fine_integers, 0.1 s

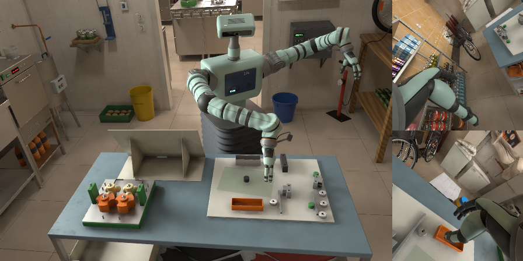R 667 -187 163, 0 0 -100, 77 -64 1, 39, tips 13 14 105, 20 65 105, 5 65 105. L 361 474 328, 0 0 -100, -100 0 0, 81, tips 13 10 103, 18 -89 104, 3 -89 105. Base. Camera 1488 -758 1003, -80 28 -53, 38 92 -9
66750,-18650,16260,28405,13310,28,3903,1279,1377,10480,1978,6542,10511,514,6537,10544,36066,47410,32817,22203,-22212,74,8060,1270,1030,10332,1783,-8899,10428,341,-8948,10526,0,0,0

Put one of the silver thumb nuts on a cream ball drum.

66735,-18733,16253,28423,13318,43,3880,1291,1346,10483,1975,6466,10596,510,6511,10573,36047,47305,32868,22218,-22225,54,8060,1267,1024,10334,1783,-8896,10429,341,-8945,10527,1263,1842,-55
